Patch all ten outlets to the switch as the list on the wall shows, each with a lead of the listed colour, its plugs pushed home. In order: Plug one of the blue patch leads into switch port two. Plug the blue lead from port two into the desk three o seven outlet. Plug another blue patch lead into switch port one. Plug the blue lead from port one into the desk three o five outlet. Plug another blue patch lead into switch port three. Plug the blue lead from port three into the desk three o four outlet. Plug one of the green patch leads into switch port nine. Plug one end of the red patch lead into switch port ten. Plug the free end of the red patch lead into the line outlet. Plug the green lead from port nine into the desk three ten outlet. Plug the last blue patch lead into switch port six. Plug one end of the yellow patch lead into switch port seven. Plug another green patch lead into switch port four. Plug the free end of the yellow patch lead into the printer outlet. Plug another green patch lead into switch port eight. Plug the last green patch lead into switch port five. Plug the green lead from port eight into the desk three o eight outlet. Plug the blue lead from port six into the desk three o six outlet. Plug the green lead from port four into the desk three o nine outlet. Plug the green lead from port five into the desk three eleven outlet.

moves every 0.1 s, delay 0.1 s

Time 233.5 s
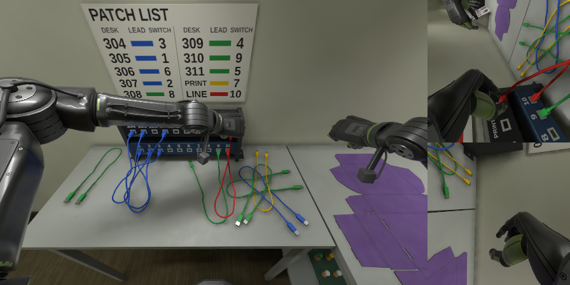C542 R603587347555570544437500578015t515526624i515568625m506544574r490540566l479539560e632568247 L512592364500573568400503498002t518465624i516441625m507455563r490457556l478458550e421536304 E500542

hold
hold
hold
hold
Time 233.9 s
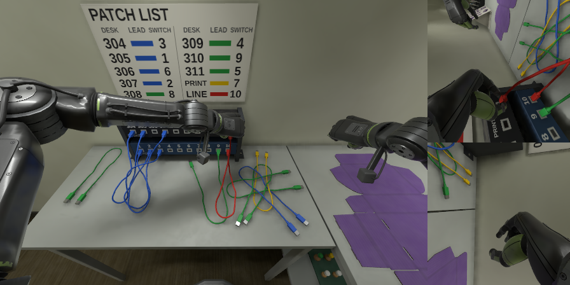C542 R603587347555571544437500578015t515526624i515568625m506544574r490540566l479539560e632568246 L512592365500573568400503497002t515465624i516442625m507455563r490457556l478458550e421536304 E500542

hold
hold
hold
hold
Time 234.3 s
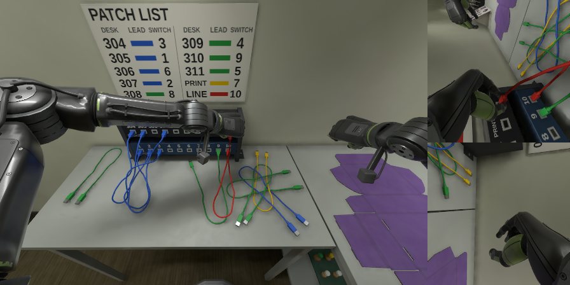C542 R603587347555571544437500578015t515526624i515568625m506544574r490540566l479539560e632567246 L512592365500573568400503497002t514465624i516442625m507455563r490457556l478458550e421536304 E500542

hold
hold
Lt501485495
hold
